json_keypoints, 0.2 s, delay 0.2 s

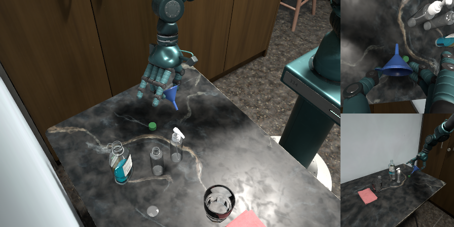R 581 -209 131, 23 28 -93, 94 17 28, 52, tips 0 -38 144, 35 87 141, 12 31 146, -12 32 146, -35 85 142. Camera 960 374 862, -35 -53 -77, -82 57 -2
{"arm": {"points": [554.1, -242.4, 243.0, 547.5, -214.9, 121.0, 615.2, -202.5, 141.2], "thumb": [0.0, -38.4, 144.2], "index": [34.5, 86.8, 141.4], "middle": [11.5, 30.6, 146.2], "ring": [-11.5, 32.4, 146.5], "little": [-34.5, 85.0, 142.4]}}

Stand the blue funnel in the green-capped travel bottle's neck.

{"arm": {"points": [625.7, -168.8, 303.4, 638.7, -186.8, 182.1, 684.0, -155.1, 195.6], "thumb": [0.0, -32.2, 143.4], "index": [34.5, 86.7, 141.5], "middle": [11.5, 26.1, 145.4], "ring": [-11.5, 27.4, 145.7], "little": [-34.5, 84.9, 142.5]}}
